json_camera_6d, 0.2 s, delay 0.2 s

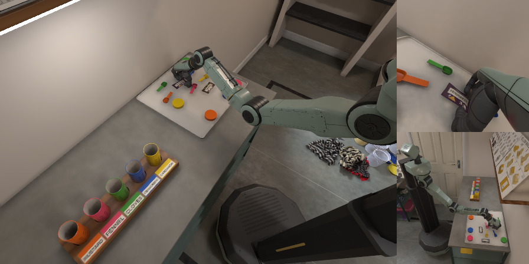R -90 -274 1166, -5 55 83, -72 -60 36, 25, tips 22 25 128, 22 86 130, 8 52 90, -13 48 80. Base. Camera 822, 4 -56 -83
{"arm": {"position": [-0.090, -0.274, 1.166], "rotation": [-0.694, 0.581, -0.425, -0.719, -0.596, 0.357], "gripper": 0.025, "thumb": [0.022, 0.025, 0.128], "index": [0.022, 0.086, 0.130], "middle": [0.008, 0.052, 0.090], "ring": [-0.013, 0.048, 0.080]}, "base": [0.000, 0.000, 0.000]}

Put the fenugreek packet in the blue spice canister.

{"arm": {"position": [-0.090, -0.274, 1.166], "rotation": [-0.694, 0.581, -0.425, -0.719, -0.596, 0.357], "gripper": 0.016, "thumb": [0.022, 0.030, 0.128], "index": [0.023, 0.078, 0.130], "middle": [0.008, 0.052, 0.090], "ring": [-0.013, 0.049, 0.080]}, "base": [0.000, 0.000, 0.000]}
